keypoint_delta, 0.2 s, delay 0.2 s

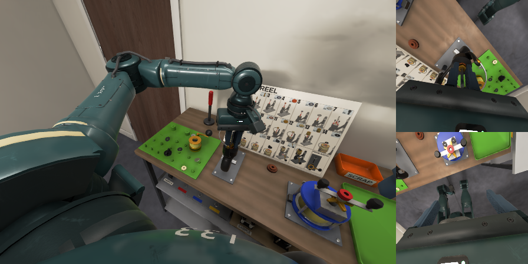R 296 167 52, 0 100 0, 80 0 -60, 110. L 109 316 316, -1 100 0, -100 -1 0, 16. Base. Head 37 40. Camera 484, 0 64 77, 100 0 0

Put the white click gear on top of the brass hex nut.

R500500500 L500496500485500500515500500 B500500500 E499500
